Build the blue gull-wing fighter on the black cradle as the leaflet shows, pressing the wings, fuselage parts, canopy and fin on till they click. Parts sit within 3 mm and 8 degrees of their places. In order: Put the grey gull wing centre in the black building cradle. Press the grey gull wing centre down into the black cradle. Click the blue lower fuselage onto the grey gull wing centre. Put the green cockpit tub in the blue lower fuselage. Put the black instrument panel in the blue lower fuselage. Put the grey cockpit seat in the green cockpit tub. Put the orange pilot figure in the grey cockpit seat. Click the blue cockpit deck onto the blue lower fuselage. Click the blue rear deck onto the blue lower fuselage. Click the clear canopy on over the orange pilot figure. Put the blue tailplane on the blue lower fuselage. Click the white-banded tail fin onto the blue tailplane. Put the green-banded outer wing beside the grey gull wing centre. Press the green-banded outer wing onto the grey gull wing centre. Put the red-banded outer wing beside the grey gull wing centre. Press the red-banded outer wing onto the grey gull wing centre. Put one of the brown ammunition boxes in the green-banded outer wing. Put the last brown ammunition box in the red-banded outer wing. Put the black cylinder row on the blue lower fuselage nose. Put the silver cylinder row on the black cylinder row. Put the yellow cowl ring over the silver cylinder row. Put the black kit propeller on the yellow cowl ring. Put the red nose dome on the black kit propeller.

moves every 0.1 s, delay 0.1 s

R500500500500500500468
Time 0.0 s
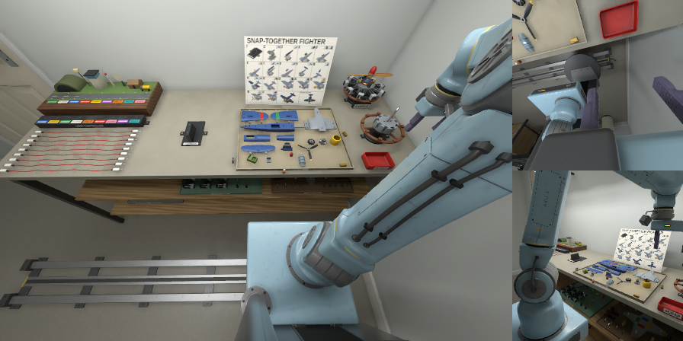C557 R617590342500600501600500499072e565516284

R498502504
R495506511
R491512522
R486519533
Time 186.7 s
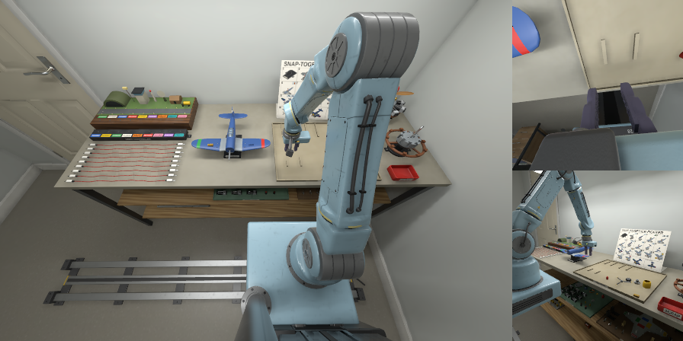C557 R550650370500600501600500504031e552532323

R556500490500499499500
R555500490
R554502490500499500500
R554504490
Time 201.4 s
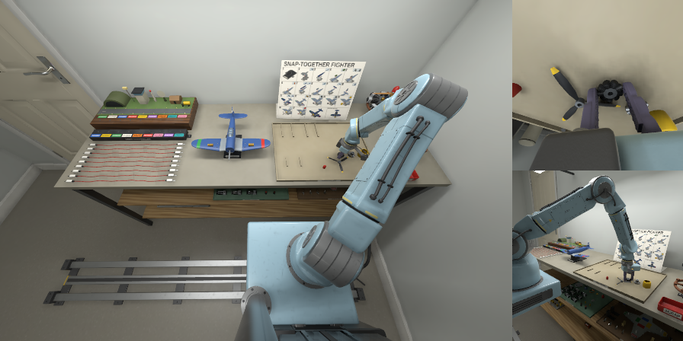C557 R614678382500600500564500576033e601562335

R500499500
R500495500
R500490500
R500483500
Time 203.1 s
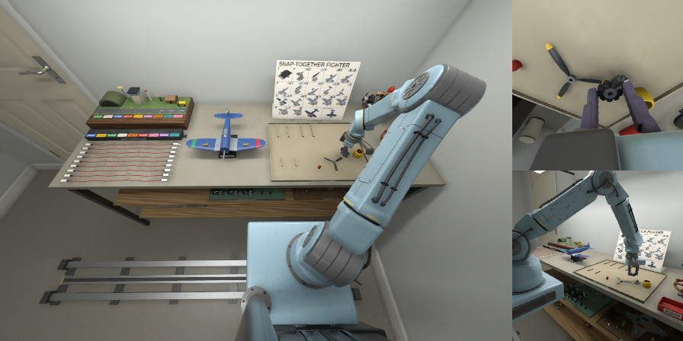C557 R614668381500600500564500576033e602555331

B500456500
B500468500
B500484501
hold
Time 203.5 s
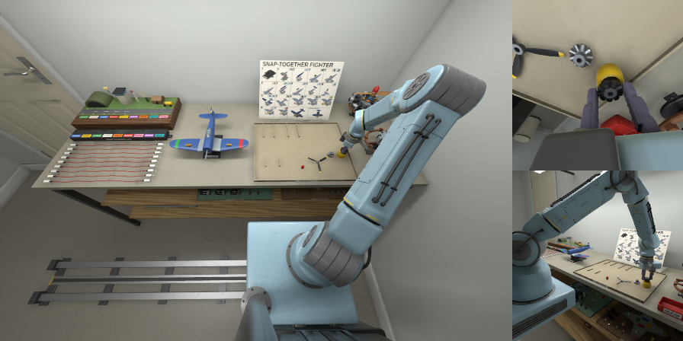C557 R614668382500600500564500576033e599556331

R498499500500500499500
hold
hold
hold
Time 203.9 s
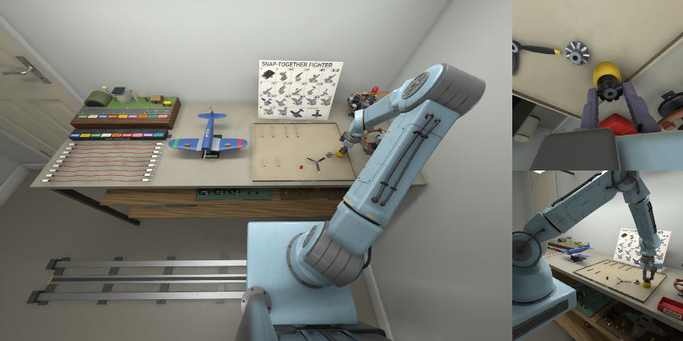C557 R614668381501600500564499576033e599555331

R491500500502499500500
R480500500505498501500
R465499499510496502500
R453499498513494502500
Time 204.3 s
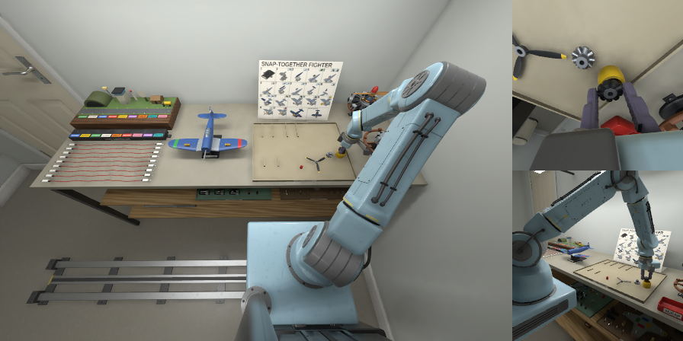C557 R608668382500600506563496578033e597552330

R446499498514494502500
R443500499515494502500
R446500499515494502500
R446499498515493501500
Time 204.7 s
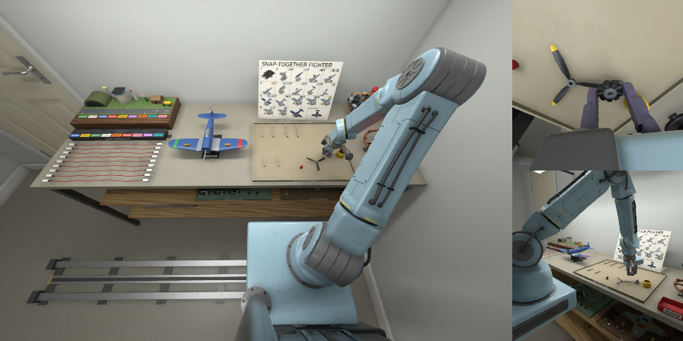C557 R585667381496596527556480581033e584546331

R445499498515493500500
R444499499515494499500
R444499499515495499500e447500513
R445499498516495499500e450504511
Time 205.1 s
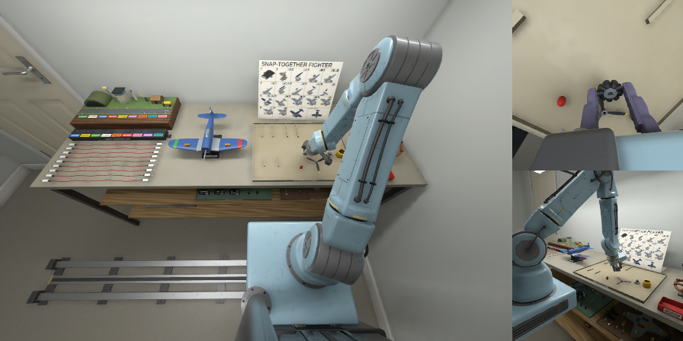C557 R561667381493588547548461579033e562544336

R447499497516495498500e450507510
R445499497516495497500
R445498495515495496500
R446498493515496496500
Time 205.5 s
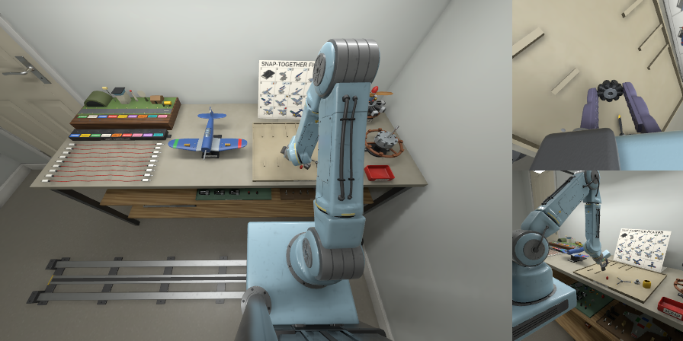C557 R537666380493575566540442571033e539548340

R447498491516496496500
R448498489516497495500
R448498487516497495500e441520492
R448498486515498494500e441521486
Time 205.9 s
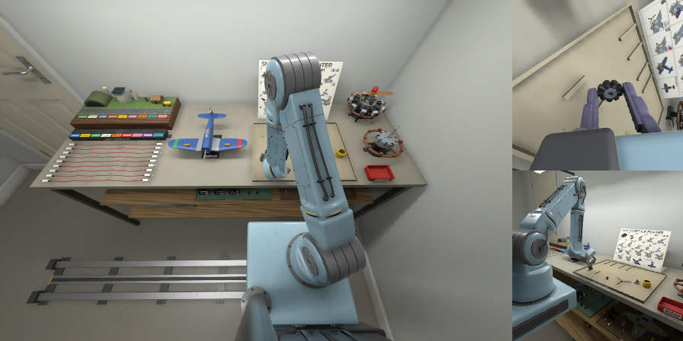C557 R514665376493559581531424558033e514555339

R448498485515498494500e440521480
R448498485515499493500e442522474
R449498485516499493500
R449498484516500493500
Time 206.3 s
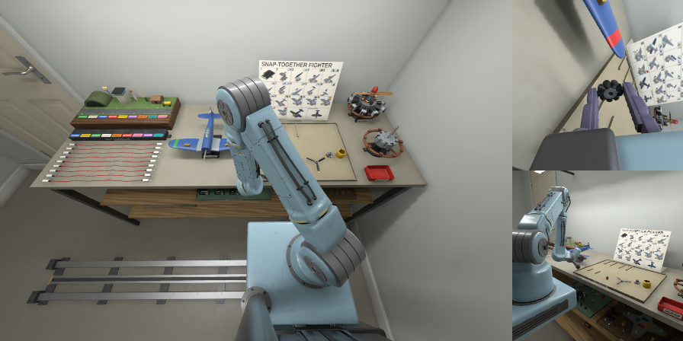C557 R488664369496537593520409537033e489564328

R450498484515500493500
R450498485515500492500e459522464
R450497485515501492500e465523465
R449497485515501492500e468524465
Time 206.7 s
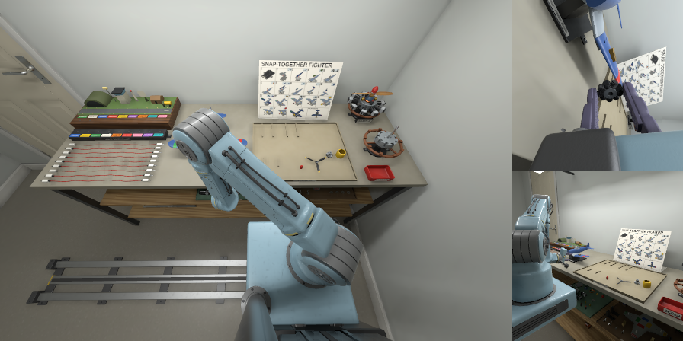C557 R469663364499518598510402518033e470574312

R452498489513501493500e474524471
R458498495511501494500e481522479
R472499503507501496500
R485499509
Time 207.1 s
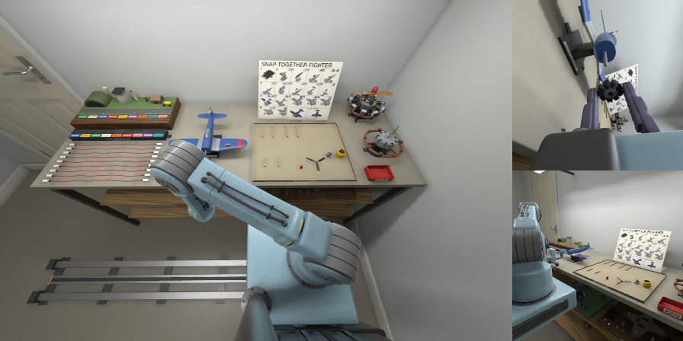C557 R449662361502500600499400500033e462583303

R494500509
R498500505
hold
hold
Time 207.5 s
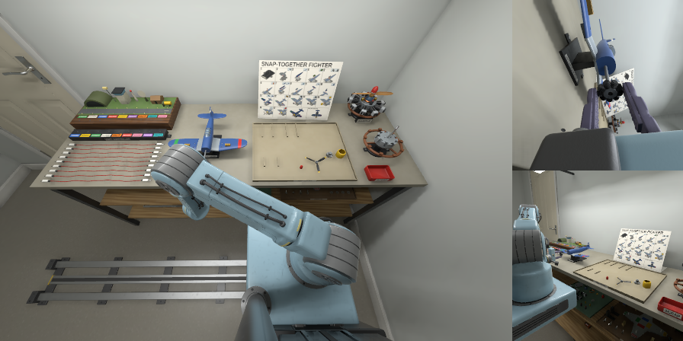C557 R447662364502499600499400499033e462583305

hold
R500500505
R500501511
R500501513
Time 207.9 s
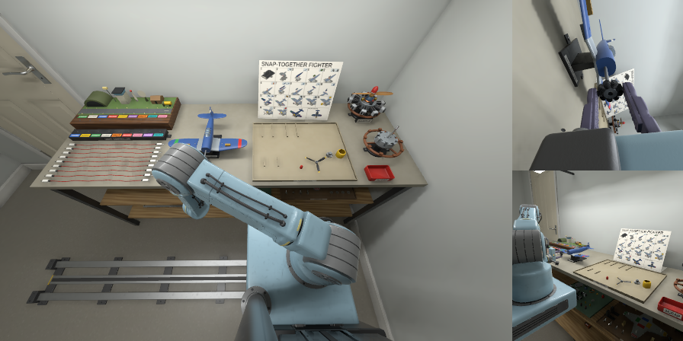C557 R447662366502499600499400499033e462584306

R500500510
R500500505
hold
hold
